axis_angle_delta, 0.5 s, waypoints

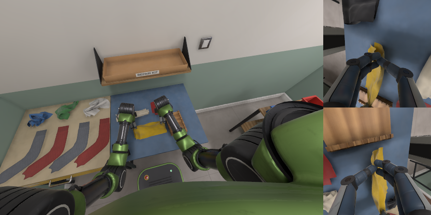R 465 -109 874, -36 0 -93, -93 4 36, 0, tips 0 -9 144, 12 2 146, -12 3 146. L 468 105 873, -37 1 -93, 93 7 -37, 0, tips 0 8 144, 12 -1 145, -12 -1 146. Base. Camera 100 -16 1690, 51 -12 -85, -23 -97 0

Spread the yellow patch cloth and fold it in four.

right position: 2.8 -0.1 -2.7; rotation: 0.00 1.00 0.01 4.8; thumb: 0.0 2.6 -1.5; index: 0.0 -1.8 -1.1; middle: 0.0 -2.1 -1.2
left position: 2.8 0.0 -2.8; rotation: 0.02 1.00 0.00 5.0; thumb: 0.0 -2.4 -1.5; index: 0.0 1.7 -1.0; middle: 0.0 2.0 -1.2
base: 0.0 0.0 0.0
